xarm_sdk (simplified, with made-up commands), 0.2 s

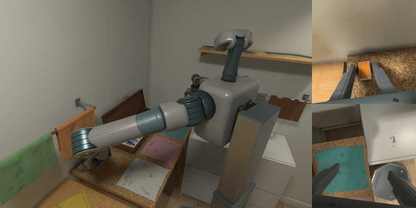R 484 -358 215, 0 0 -100, -99 -14 0, 128. L 612 548 23, 64 33 -70, 45 -89 0, 44. Base. Camera -319 782 910, 66 -60 -44, -65 -75 4
right.set_servo_cartesian([483.5, -357.8, 215.3, -179.8, 0.0, -82.1])
right.set_gripper_position(850)
left.set_servo_cartesian([611.5, 547.6, 22.6, -180.0, -45.9, 27.0])
left.set_gripper_position(294)
base.move(0.0, 0.0, 0.0)

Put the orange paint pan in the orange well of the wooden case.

right.set_servo_cartesian([483.8, -357.7, 215.2, -179.8, 0.0, -82.1])
left.set_servo_cartesian([611.1, 548.1, 22.5, -180.0, -45.9, 27.0])
left.set_gripper_position(285)
base.move(0.0, 0.1, 0.0)
